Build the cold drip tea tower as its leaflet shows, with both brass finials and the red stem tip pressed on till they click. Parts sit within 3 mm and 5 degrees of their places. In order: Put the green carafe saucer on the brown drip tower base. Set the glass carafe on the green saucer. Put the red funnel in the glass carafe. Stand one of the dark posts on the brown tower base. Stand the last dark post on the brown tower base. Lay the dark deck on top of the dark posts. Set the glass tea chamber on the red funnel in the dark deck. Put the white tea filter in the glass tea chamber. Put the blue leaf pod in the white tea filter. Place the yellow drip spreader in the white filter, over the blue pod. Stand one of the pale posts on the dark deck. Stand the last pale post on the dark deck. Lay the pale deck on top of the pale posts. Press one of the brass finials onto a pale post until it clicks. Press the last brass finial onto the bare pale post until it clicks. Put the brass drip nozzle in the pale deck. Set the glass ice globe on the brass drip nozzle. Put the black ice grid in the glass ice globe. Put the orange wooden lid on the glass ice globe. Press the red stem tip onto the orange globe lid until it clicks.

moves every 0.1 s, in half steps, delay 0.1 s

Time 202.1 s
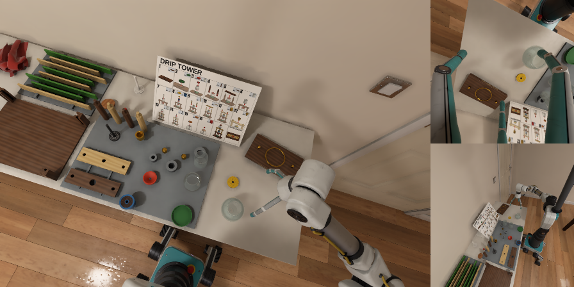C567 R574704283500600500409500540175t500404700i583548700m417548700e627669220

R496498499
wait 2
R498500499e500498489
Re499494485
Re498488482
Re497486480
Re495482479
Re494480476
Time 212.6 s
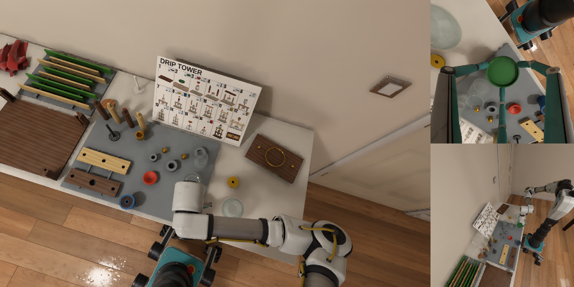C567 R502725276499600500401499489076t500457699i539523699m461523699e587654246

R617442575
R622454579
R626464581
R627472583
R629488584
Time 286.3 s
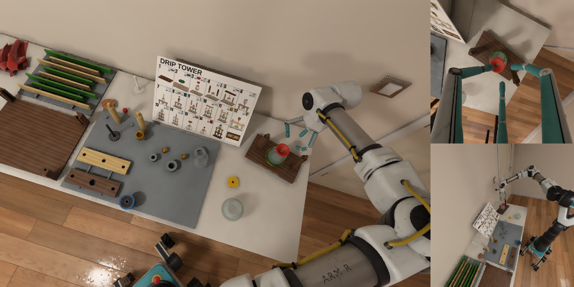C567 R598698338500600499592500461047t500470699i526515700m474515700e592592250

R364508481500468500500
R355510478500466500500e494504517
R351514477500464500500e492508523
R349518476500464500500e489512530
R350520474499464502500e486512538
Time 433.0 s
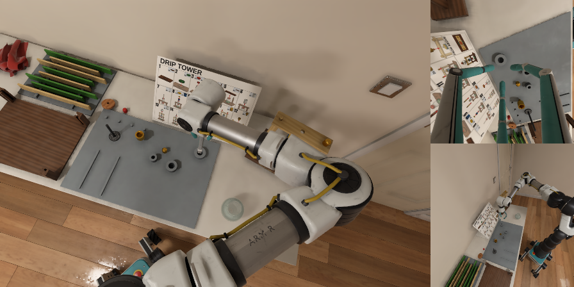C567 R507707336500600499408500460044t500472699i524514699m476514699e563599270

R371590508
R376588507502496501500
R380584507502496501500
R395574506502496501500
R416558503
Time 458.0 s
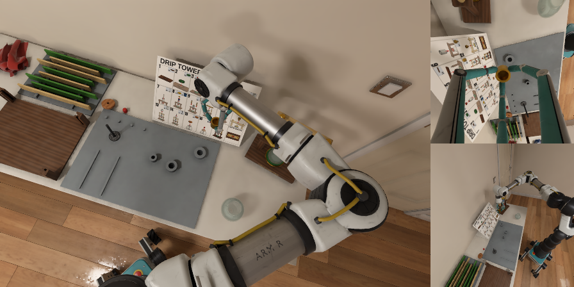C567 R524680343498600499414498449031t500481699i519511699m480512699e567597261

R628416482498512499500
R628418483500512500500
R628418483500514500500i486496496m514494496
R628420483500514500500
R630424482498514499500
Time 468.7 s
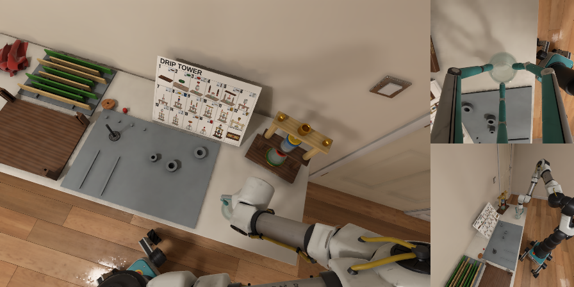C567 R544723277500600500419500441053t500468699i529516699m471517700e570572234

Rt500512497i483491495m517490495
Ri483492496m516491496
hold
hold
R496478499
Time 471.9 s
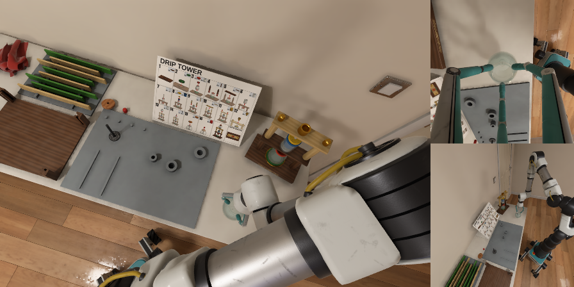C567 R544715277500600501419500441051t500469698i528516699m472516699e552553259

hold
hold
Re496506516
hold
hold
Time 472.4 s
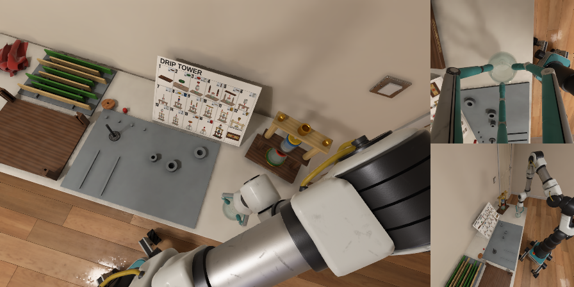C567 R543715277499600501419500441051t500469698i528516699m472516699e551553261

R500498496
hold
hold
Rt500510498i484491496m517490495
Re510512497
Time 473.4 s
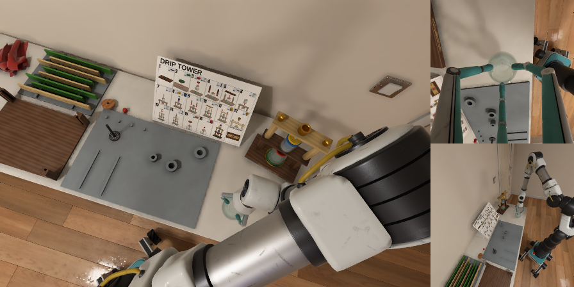C567 R543715277499600501419500441051t500469698i528515699m472516699e551553261

R537412544500512500500
R546390555500514500500
R552378560500516500500
R555372563500516500500
R555370565499518502500
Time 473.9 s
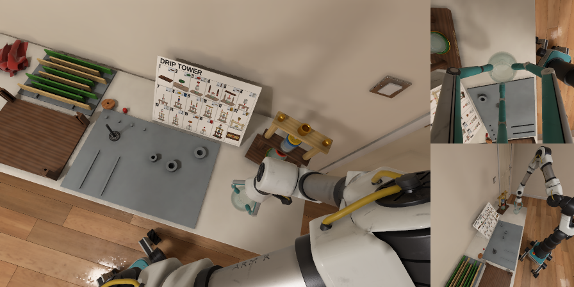C567 R551700285500600500415500447050t500469698i528515699m472516699e551545246

R551382559499516502500
R536408546500512500500
R524436532500508500500
R515454523500506500500
R508462518501504503500e527522474
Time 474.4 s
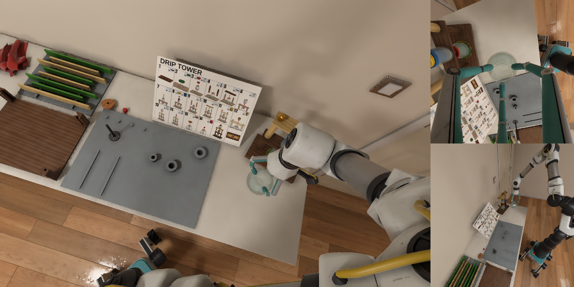C567 R560680296499600500410499456050t500469698i528515699m472516699e547538237

R507464515e569566436
R513466516500504500500e594600413
R520466516501506498500e589604422
R528452523501508496500e566590448
R535426539499512497500e537554480
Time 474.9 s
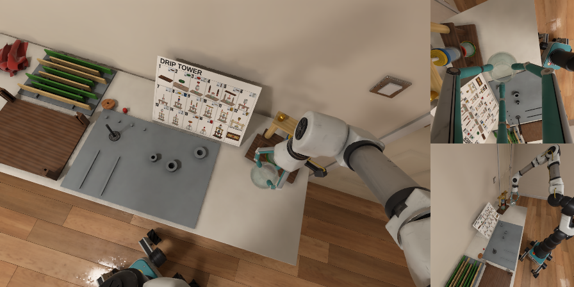C567 R563673299498600500409498458050t500469698i528515699m472516699e557548225

R544398553499514497500e514524507
R552380560498516499500
R555374565500516500500
R556372568500518500500
R559380575500520500500
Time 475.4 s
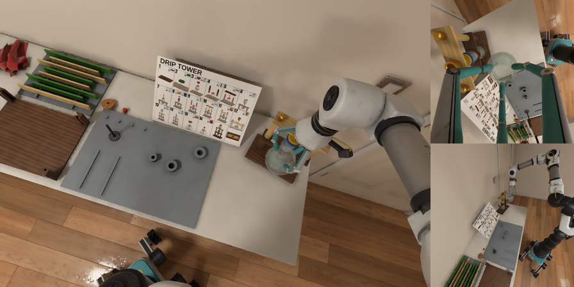C567 R572656309499600500406499466050t500469698i528515699m472516699e561552223

R569396585500522500500
R576424594502524501500
R580454600502524501500
R577482592501522498500
R562500574501518498500
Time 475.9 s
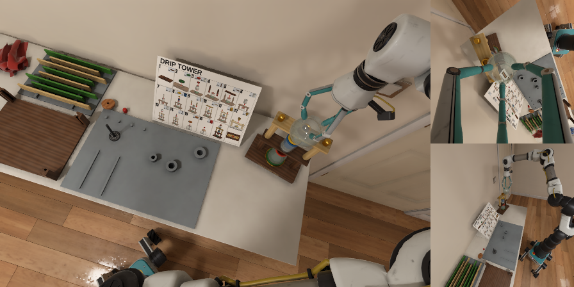C567 R586638325498600500402498480050t500469698i528515699m472516699e559552239

R541506549501514498500
R523504525
R507498509
hold
hold
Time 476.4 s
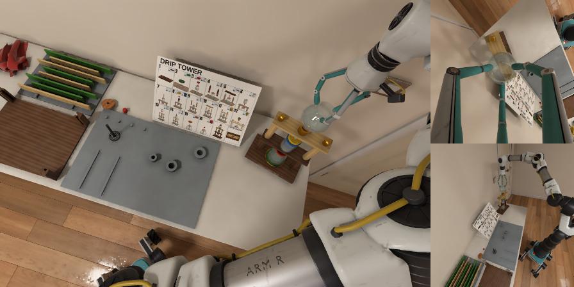C567 R595638336498600500401498489050t500469698i528515699m472516699e559558251

R496496499501500498500
hold
R497498497
R495502496i484492496m516489495
R495506496501500498500
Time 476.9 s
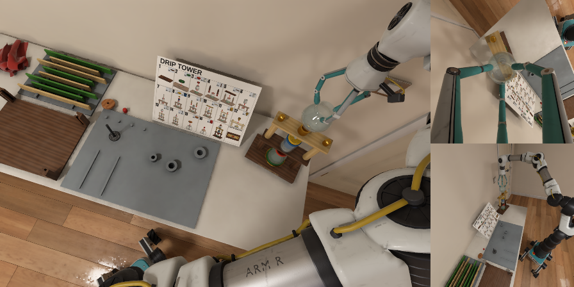C567 R595638336499600500401499489050t500469698i528515699m472516699e559558251

R494510498
R494510498
R494508498
R497508497
R497508497
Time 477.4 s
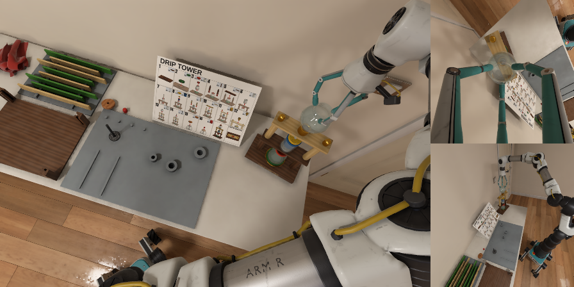C567 R595641336500600501401500489050t500469698i527515699m472515699e559558251

R497510497
R496512499
R496516499
R496518499
R496516499
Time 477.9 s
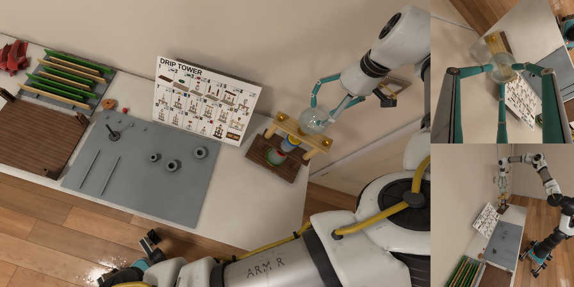C567 R595643336500600501401500489050t500469698i527516699m472515699e559559251

hold
R497502497
R497500497
hold
hold
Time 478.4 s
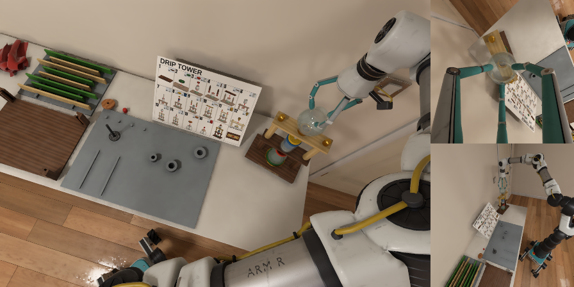C567 R595645336500600501401500489050t500469698i527516699m472515699e560560251

Rt500506499i491495498m510494498
Rt500501500i499500500m501499500
Rt500499500i501500500m499500500
Rt500498500i501501500m499501500
Rt500498500i502501500m499501500
Rt500498500i502501500m498501500
Rt500492500i507504500m493504500
Rt500490500i508505500m492505500
Rt500492501
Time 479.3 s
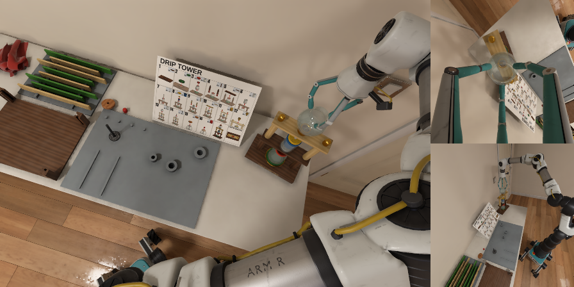C567 R595646336500600501401500489062t500463699i532518699m467518699e560560251

hold
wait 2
R496492499i501501501
R496478499
R496460499
R496446499
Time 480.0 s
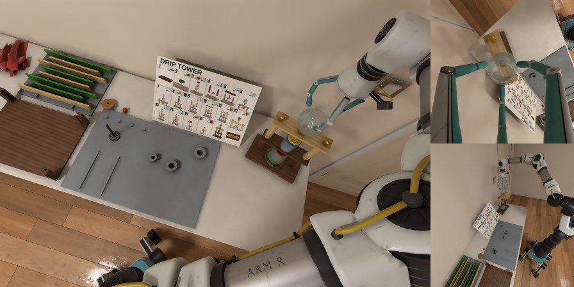C567 R595645336500600501401500489077t500455699i539523700m462522699e560560251

R496442499
R496448499
R497460497
hold
hold
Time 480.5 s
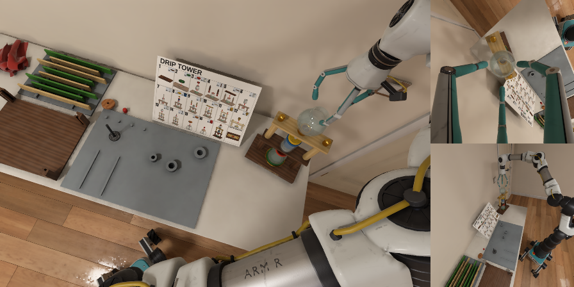C567 R595636336500600501401500489077t500455699i539523700m462522699e558557251

hold
hold
B500500501
B497501509
B491502525
B484504543
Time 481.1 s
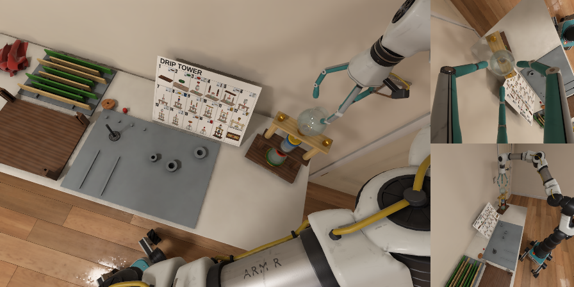C567 R594635337500600501401500488077t500455699i539523700m462522699e557556252

B480505556
B477505562
B478505561
B481504553
B487503539
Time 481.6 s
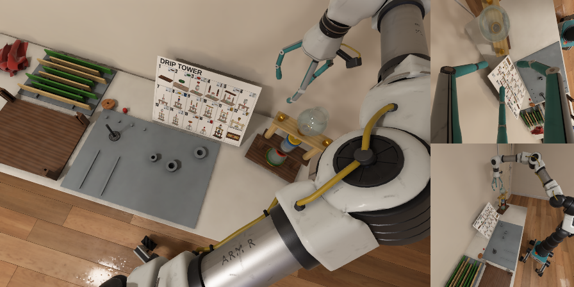C567 R567634353500600501405500470077t500455699i539523700m462522699e548556262

B493501520
hold
hold
hold
hold
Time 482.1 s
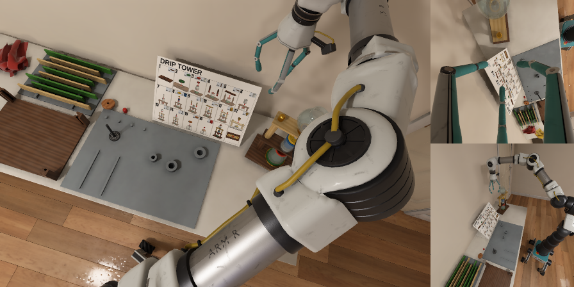C567 R557635358500600500407500463077t500455699i539523700m462522699e543556267

hold
R479506494500492500500
R459518495500482500500
R432534494500470500500
R412544495500460500500
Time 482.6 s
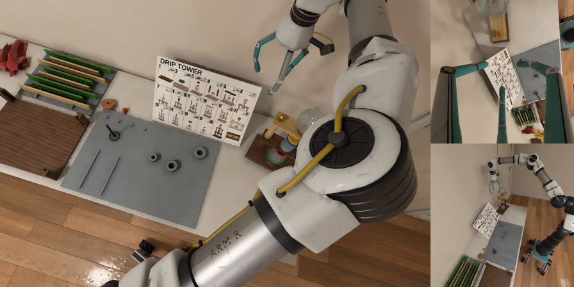C567 R555636358499600500408500460077t500455699i539523700m462522699e544556266

R400550495500452500500
R393554495500450500500
R389556495500448500500
R389556495500448500500
R389556495502448501500
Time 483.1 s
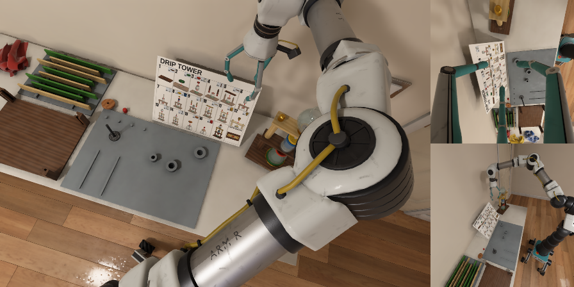C567 R537646357500600500424500435077t500455699i539523700m462522699e543556267

R389556493500448500500
R389556493502448501500
R389556493500448500500
R389556493500448500500
R389556493499448502500
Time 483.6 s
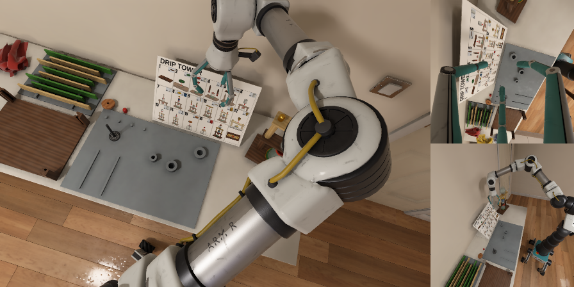C567 R516657357500600500451500413077t500455699i539523700m462522699e541559272

R389556493499448502500
R391556494500448500500e480554554
R389556493502448501500e477556557
R389556495502448501500
R389556493502448501500
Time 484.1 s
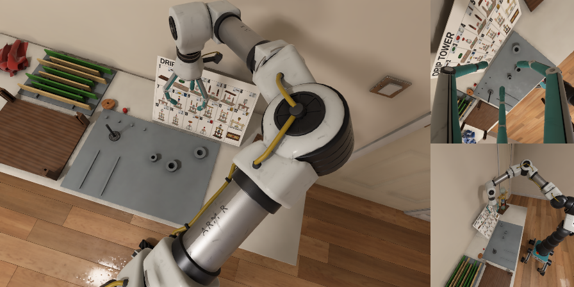C567 R495668356500600500484500401077t500455699i539523700m462522699e537566281

R391558494500448500500
R391556494500448500500
R391556494500450500500
R391556494501450503500
R392556492501448503500
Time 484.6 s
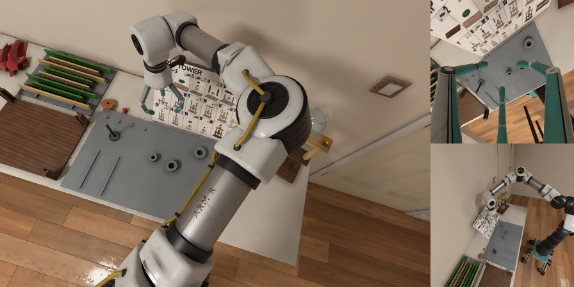C567 R473680356500600500519500402077t500455699i539523700m462522699e531577292

R392556492500448500500
R392556492500448500500
R392556492500448500500
R393556495502450501500
R394556493502450501500
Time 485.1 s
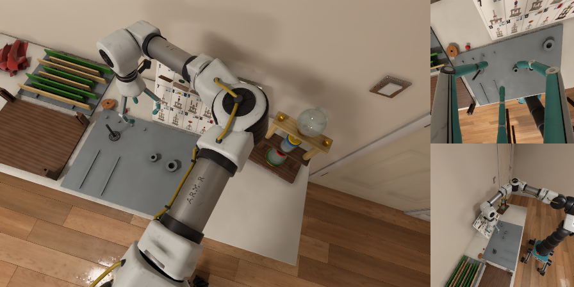C567 R452691355500600499552499414077t500455699i539523700m462522699e522598302

R391556494502450501500
R389556493502448501500
R390554491502448501500
R397552491503450499500
R403548492503454499500
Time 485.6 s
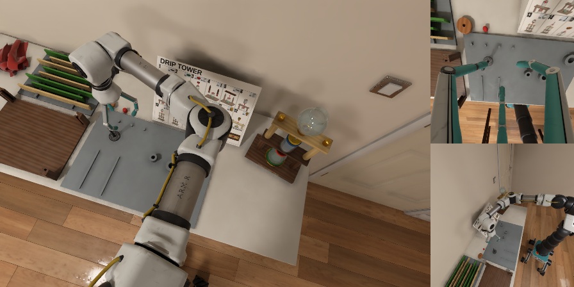C567 R432703354500600499578500437077t500455699i539523700m462522699e508624307

R421540494503462499500
R440528495502470501500
R465516496
R482506496
hold
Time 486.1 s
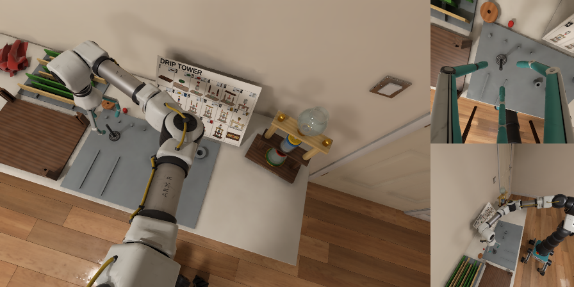C567 R417711354500600500591500458077t500455699i539523700m462522699e494635308

hold
hold
R501496498500500500500
hold
hold
R501512496t500503500i498498500m502499500
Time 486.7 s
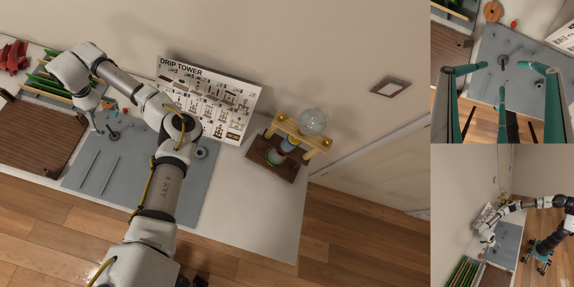C567 R416711354500600500591500459077t500455699i539523700m462522699e493635308

R501526496t500508500i493495500m507496500
R501538496t500512500i490494500m510494500
R501542496t500512500i489494500m510494500
R501536496t500512500i489494500m510494500
R501530496t500502500i497498499m503499500
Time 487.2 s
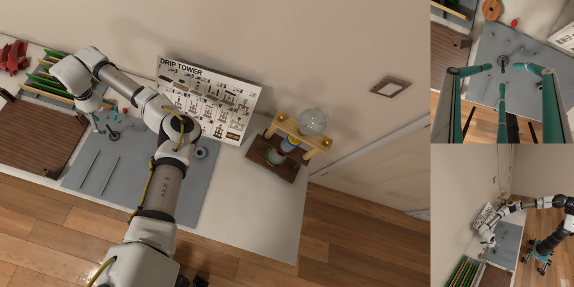C567 R416716354500600500591500459053t500468700i529517700m471516699e492637307

R501518496t500507498i491495497m509495498
Rt500503500i497498500m503498500
Rt500503500i496498500m503498500
Rt500508499i491495498m509495498
Rt500502500i498499500m502499500
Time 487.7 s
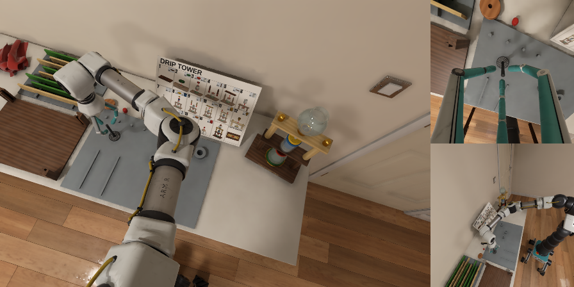C567 R416721354500600500591500459034t500476699i520511699m480511699e492638307

Rt500497501i504502501m497502501
Rt500495501
Ri503502501
R501496496
R503494497
hold
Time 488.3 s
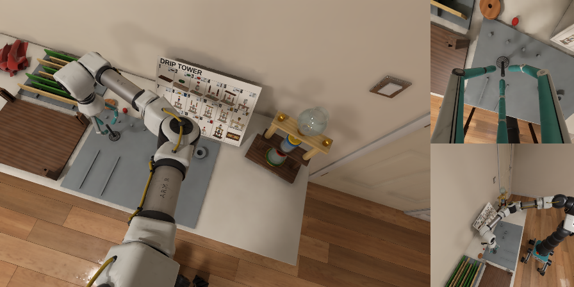C567 R416721354500600500591500459034t500477699i520512699m480512699e492638307

hold
hold
hold
Rt500505500i496497500m504498500
hold
Rt500505500i496497500m504498500
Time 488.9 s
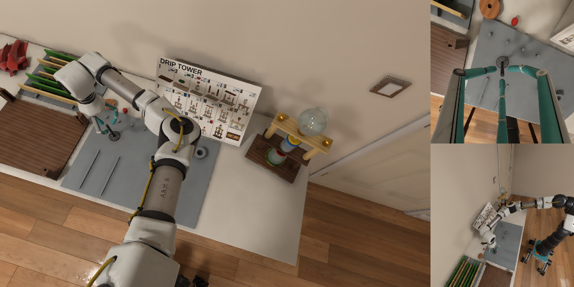C567 R416720354500600500591500459029t500480699i518510700m482510699e492638307

Rt500505500i495498500m504498500
Rt500505500i495498500m503498500
Rt500505500i495498500m503498500
Rt500505500i496497500m503498500
Rt500505500i496497500m503498500
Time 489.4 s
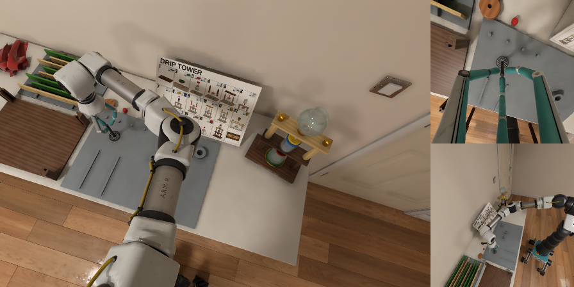C567 R416720354500600500591500459014t500488699i511507700m487507699e492638307

Rt500505500i496497500m503498500
Rt500505500i495498500m504498500
Rt500501499i497499499m502499499
Rt500505497i492496496m507496497
Rt500509496i488492494m512493495
Rt500510496i486492493m514492494
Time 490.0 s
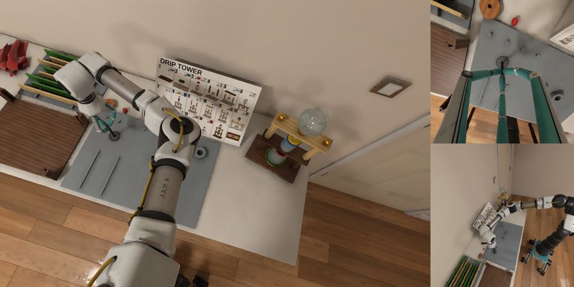C567 R416720354500600500591500459006t500492699i507504700m490506699e492638307

Ri487493494
Rt500509497
hold
R500486496
R500468496
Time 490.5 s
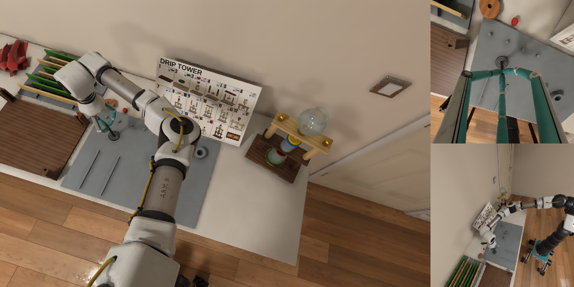C567 R416720354500600500591500459005t500493698i507504699m490505699e492638307

R500454496
R501450498
R501458498
R501472498
R501484496
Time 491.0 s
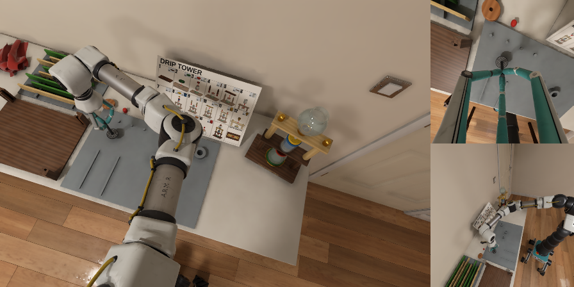C567 R416714354500600500591500459005t500493698i507504699m490505699e493636307

hold
hold
hold
hold
R521484495500502500500
R545470493500504500500
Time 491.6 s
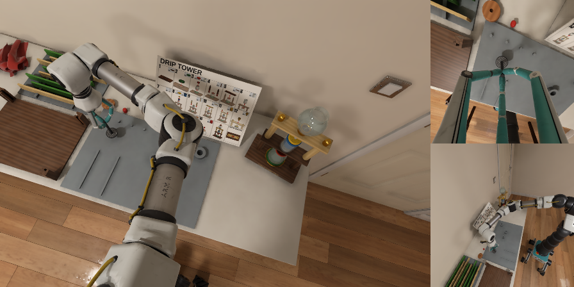C567 R416712353500600500591500459005t500493698i507504699m490505699e493635308

R576450490500506500500
R600436488500508500500
R616426486500510500500
R623420484498510499500
R625416485498510499500
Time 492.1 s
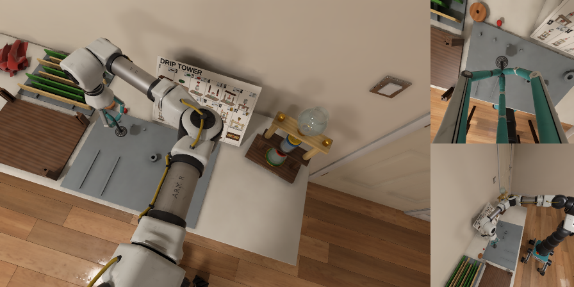C567 R430704352500600500590500456005t500493698i507504699m490505699e507625307

R625416485498510499500e585324466
R625416485498510499500i487494495m514493494e572318454
R628416483498512499500e561332446
R630416484498512499500
R630418484498512499500
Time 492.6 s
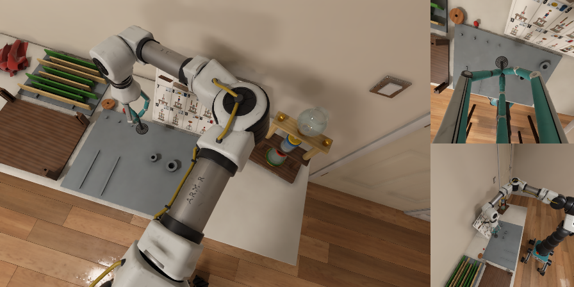C567 R454689350501600500587500450005t500493698i507504699m490506699e524591300

R630418484498512499500t500505499i490497497m510495496
R630420484498512499500
R630418484498512499500i490497496
R630418484498510499500
R630418484498510499500
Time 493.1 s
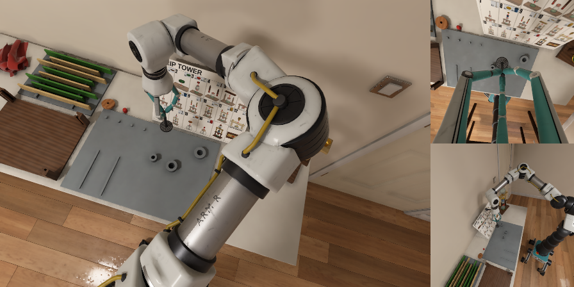C567 R479674347501600499582499443005t500493699i507504699m490506699e535569285

R630420484498510499500
R630420484498512499500
R627420485500512500500
R628418483498510499500
R627418485500510500500
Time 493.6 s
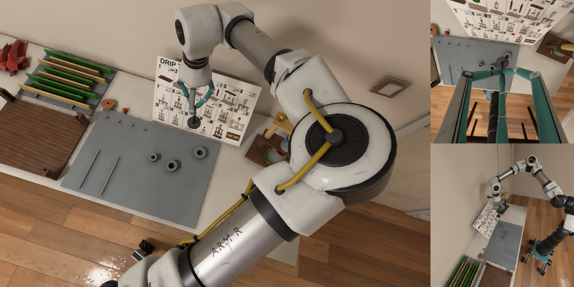C567 R504658345501600499578499437005t500493699i507504699m490506699e544559269

R627418485498510499500
R627420485499512497500
R627420485499512497500
R627418485499510497500
R625418485500510500500
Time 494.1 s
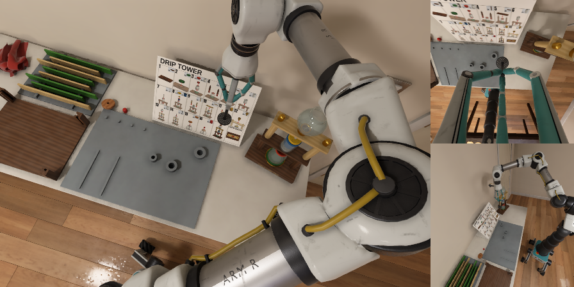C567 R529643343501600498573498432005t500493699i507504699m490506699e549555256

R625418485500510500500
R625418485501510498500
R625420485499512497500
R625420485499512497500
R627422485499512497500
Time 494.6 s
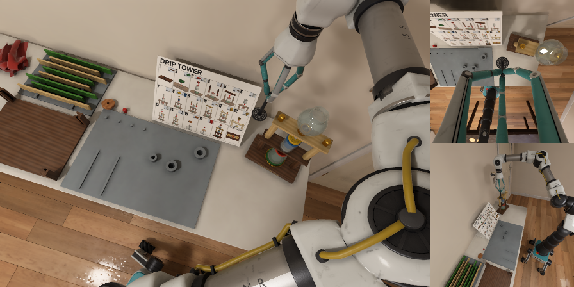C567 R554628340501600498568498427005t500493699i507504699m490506699e551553250

R630430484499510497500
R633442486499510497500
R632458485499510497500
R625474485499512497500t500506498i489496496m512494495
R601488486t500507497i487495495m514493494
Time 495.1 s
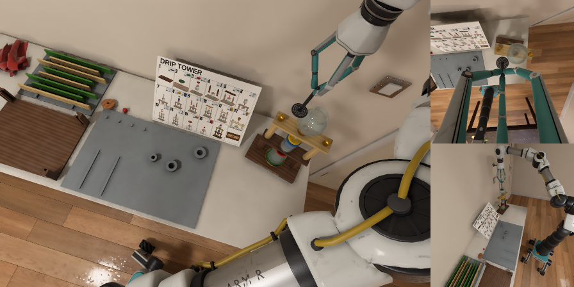C567 R580615338501600497563497422005t500493699i507504699m490506699e551555253

R574496489501508498500t500508497i486494494m515493494
R543500493t500506498i488496496m513494495
R519498494t500504499i490497497m511495496
hold
hold
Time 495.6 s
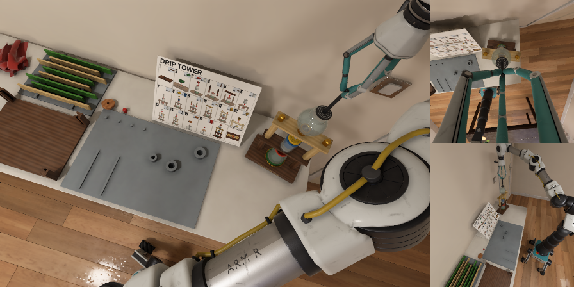C567 R595614336500600497559498419005t500493699i507504699m490506699e551561259

hold
hold
R492500497503500497500
R489502496508500495500
R487506495
R489506494507500498500
